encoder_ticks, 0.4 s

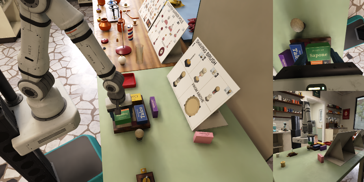R joints 43 17 138 5 20 -115, 329 -240 844, 8 -3 -100, -91 39 -9, 74. Torso joints 444. Base. Camera 79 -739 1565, 39 59 -71, 83 -56 -1
2536,2240,3621,2110,2280,744,74,444,0,0,2048

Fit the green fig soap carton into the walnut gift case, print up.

2533,2274,3627,2121,2239,735,64,444,0,0,2048
